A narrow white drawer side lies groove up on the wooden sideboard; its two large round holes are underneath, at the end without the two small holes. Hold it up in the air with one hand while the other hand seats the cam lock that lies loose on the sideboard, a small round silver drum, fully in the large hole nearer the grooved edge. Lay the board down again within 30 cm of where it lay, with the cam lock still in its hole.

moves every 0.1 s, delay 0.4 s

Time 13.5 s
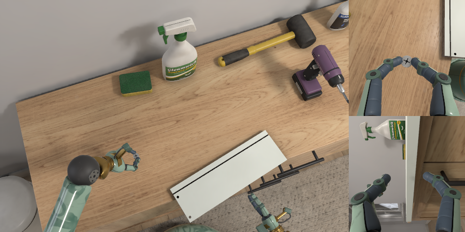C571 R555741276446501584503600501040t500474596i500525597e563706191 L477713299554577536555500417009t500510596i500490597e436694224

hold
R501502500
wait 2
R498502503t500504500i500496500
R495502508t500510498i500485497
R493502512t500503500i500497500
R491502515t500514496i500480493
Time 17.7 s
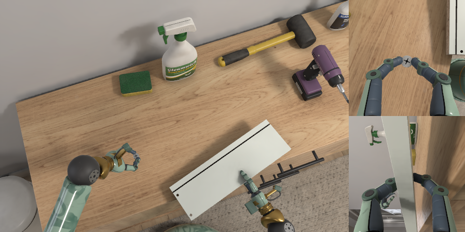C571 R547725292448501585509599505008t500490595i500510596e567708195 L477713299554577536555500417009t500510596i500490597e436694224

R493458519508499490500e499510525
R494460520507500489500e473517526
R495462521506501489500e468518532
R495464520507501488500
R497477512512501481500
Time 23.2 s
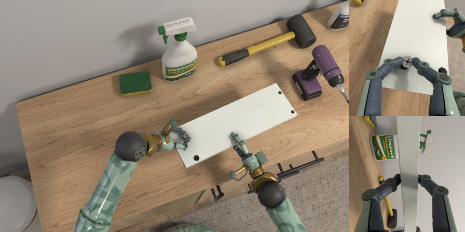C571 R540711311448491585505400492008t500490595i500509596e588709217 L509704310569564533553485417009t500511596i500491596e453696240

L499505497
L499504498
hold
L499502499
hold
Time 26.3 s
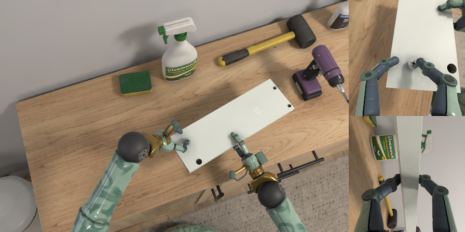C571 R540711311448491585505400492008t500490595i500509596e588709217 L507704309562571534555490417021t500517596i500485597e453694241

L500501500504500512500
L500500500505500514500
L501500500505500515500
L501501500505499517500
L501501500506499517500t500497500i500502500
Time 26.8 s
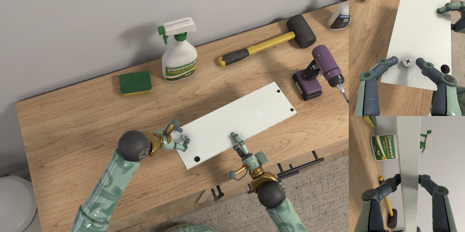C571 R540711311448491585505400492008t500490595i500509596e588709217 L507703310558573535556495417021t500516596i500484597e452693243

L501501500506500515500t500497499i500506498
L500501500504500513500t500497500i500504500
L500501499502500508500t500496500i500504500
L500501499t500497501i500503501
Lt500497501i500504501
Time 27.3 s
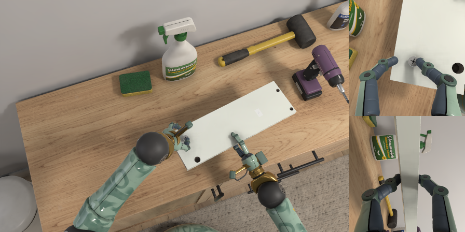C571 R540711311448491585505400492008t500490595i500509596e588709217 L508703310534583543554520418019t500515596i500485597e454689247

Lt500496500i500504500
Lt500495500i500505500
Lt500495500i500506500
Lt500495500i500505500
Lt500495500i500505500
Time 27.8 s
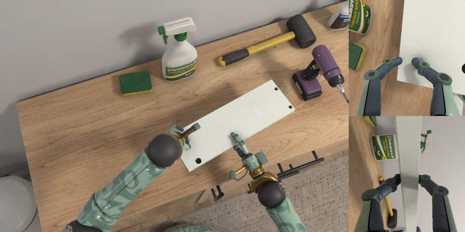C571 R540711311448491585505400492008t500490595i500509596e588709217 L508703311526585546551528419009t500511596i500491597e454688248

L499501498t500496498i500506497
Lt500492496i500513493
L499501499t500495498i500509496
Rt500529480i500464448 Lt500495498
hold
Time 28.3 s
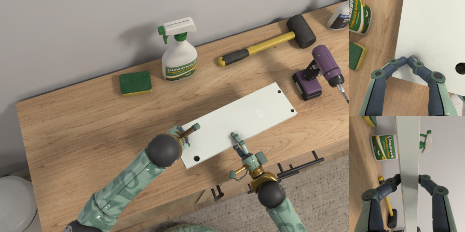C571 R540711311448491585505400492008t500490595i500509596e588709217 L508703311526585546552528419000t500504597i500496598e454688248

hold
L500501497501500499500t500496498i500507497
Rt500530478i500465450 L500501496
L500502497
Ri500465452 L500503498
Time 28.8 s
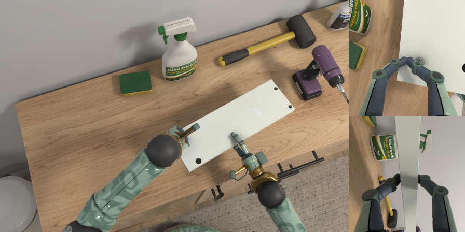C571 R540711311448491585505400492008t500489596i500508596e588709217 L507703311526585546552528419000t500504596i500497597e454688248

L500503498
L499503499t500497498
Li500506497
L500502499
L500503498
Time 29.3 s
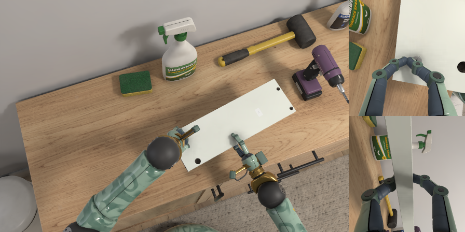C571 R540711311448491585505400492008t500488596i500507594e588709217 L508704310527585546552528419000t500504596i500497597e454689247

hold
Rt500532477i500465454 Li500506497
hold
Lt500497498
hold
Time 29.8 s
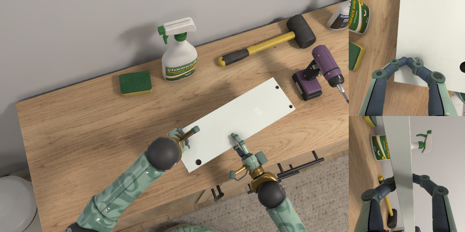C571 R540711311448491585505400492008t500488596i500507594e588709217 L508705310527585546552528419000t500504596i500497597e454690247

hold
L500501500501499500500i500505497
L500501501
L499501501
L499501501t500498499
L499501501
Rt500532476i500465455 L499501501
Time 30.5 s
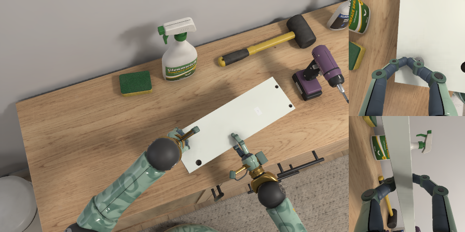C571 R540711311448491585505400492008t500488596i500507594e588709217 L508705310526584547552528420000t500504595i500497597e454690247

hold
L500500501
hold
L499500500
L499499500
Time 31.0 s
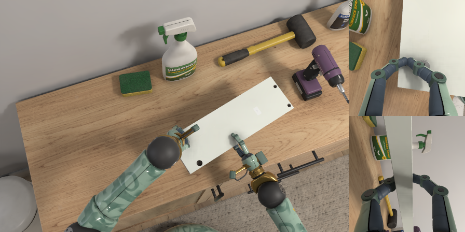C571 R540711311448491585505400492008t500488596i500507594e588709217 L508705311526584547552528420000t500504595i500497596e454689247

L499499499
L500499498
L500499498
L500498497
L500498496
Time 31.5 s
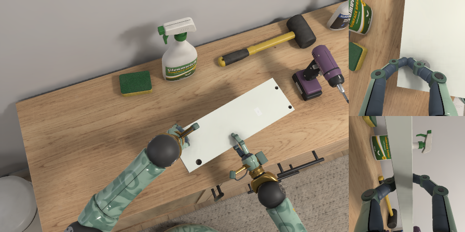C571 R540711311448491585505400492008t500488596i500507594e588709217 L507705312526584547552528420000t500505595i500497596e455689247

L499499497
hold
hold
hold
Rt500532475i500464456 L501499499502500501500
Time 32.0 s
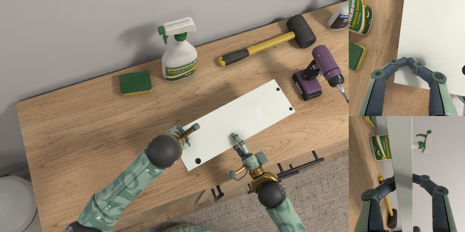C571 R540711311448491585505400492008t500488596i500507594e588709217 L508703311526584547552528420000t500505595i500497596e454689247

L501497499504501503500
L501497497505501504500
L501498496505500503500i500504498
L500499494
L500500494
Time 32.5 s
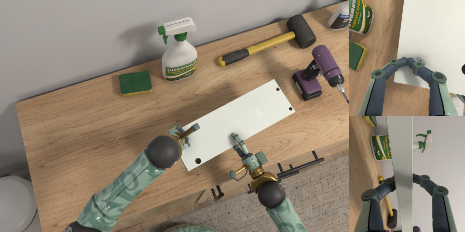C571 R540711311448491585505400492008t500488596i500507594e588709217 L508703311525584549552531420000t500505595i500497596e454689248

L500501496
hold
hold
hold
L499501499501500501500
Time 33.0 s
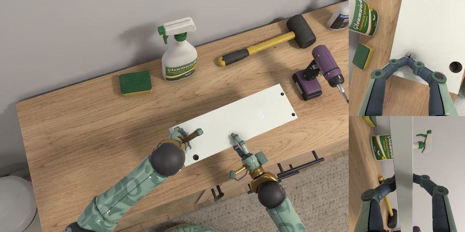C571 R540711311448490585505400492008t500488596i500507594e588709217 L508702309523582553550537422000t500505595i500497596e454689247

hold
L499502499
L500503499
L500503499
L499503499
